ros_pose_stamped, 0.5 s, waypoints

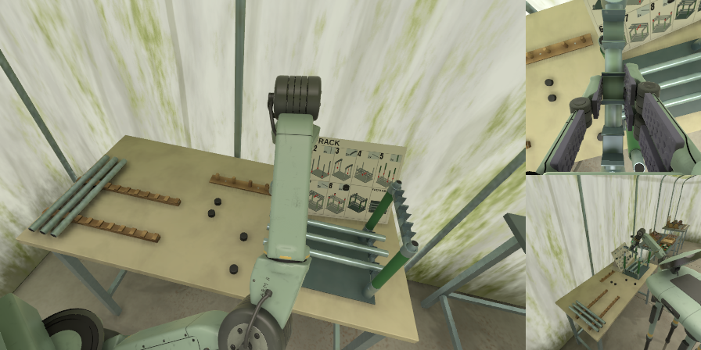R 782 -35 378, 45 17 -88, 24 -97 -6, 21. Base. Camera 348 -273 781, 57 43 -70, 66 -74 9
pose: {position: {x: 0.7822, y: -0.0350, z: 0.3779}, orientation: {x: -0.962, y: -0.112, z: -0.241, w: 0.061}}
gripper: {position: 0.0206}
base: {forward: 0.0000, left: 0.0000, turn_left: 0.000}

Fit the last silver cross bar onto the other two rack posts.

pose: {position: {x: 0.7713, y: -0.0118, z: 0.3498}, orientation: {x: -0.940, y: -0.255, z: -0.219, w: 0.054}}
gripper: {position: 0.0000}
base: {forward: -0.0001, left: 0.0000, turn_left: 0.000}
